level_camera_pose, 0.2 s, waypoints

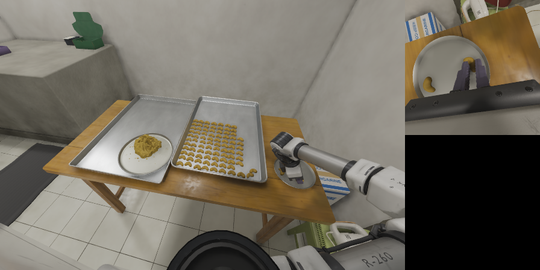R 408 581 329, 55 82 -17, -27 -1 -96, 13. Base. Camera 616, 0 70 71, 100 0 0
R602645332555582483473499404013 B500500500

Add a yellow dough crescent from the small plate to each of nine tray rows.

R600638336557582488482499402011
